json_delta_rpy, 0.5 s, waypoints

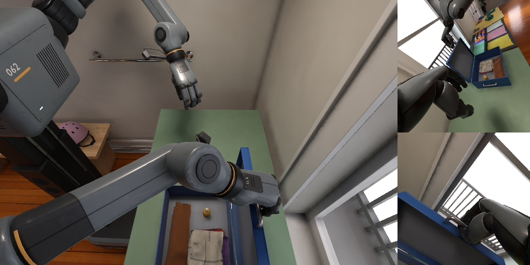R 701 -269 382, 16 0 -99, 99 1 16, 0, tips 17 40 122, 24 51 124, 6 49 123, -13 51 121. L 499 91 371, 6 -7 -100, -54 84 -9, 44, tips 16 -16 124, 26 -77 125, 6 -77 125, -15 -77 121. Base. Camera 585 -450 825, -5 65 -76, 100 5 -2

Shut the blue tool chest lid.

{"right": {"position": {"x": -44.9, "y": -2.1, "z": 5.0}, "rotation": {"roll": -0.2, "pitch": -4.8, "yaw": -0.1}, "thumb": {"thumb_x": 2.0, "thumb_y": 11.1, "thumb_z": -4.1}, "index": {"index_x": -1.0, "index_y": -9.0, "index_z": -3.0}, "middle": {"middle_x": 0.0, "middle_y": -1.4, "middle_z": -0.7}, "ring": {"ring_x": 0.0, "ring_y": -0.9, "ring_z": -0.2}}, "left": {"position": {"x": -1.1, "y": 0.4, "z": -0.5}, "rotation": {"roll": 0.3, "pitch": 0.4, "yaw": 0.0}, "grip": 0.47, "thumb": {"thumb_x": 0.1, "thumb_y": -0.1, "thumb_z": 0.0}, "index": {"index_x": -0.1, "index_y": -0.1, "index_z": 0.0}, "middle": {"middle_x": 0.0, "middle_y": -0.1, "middle_z": 0.0}, "ring": {"ring_x": -0.1, "ring_y": 0.5, "ring_z": 0.0}}, "base": {"forward": 0.1, "left": 0.0, "turn_left": 0.1}}
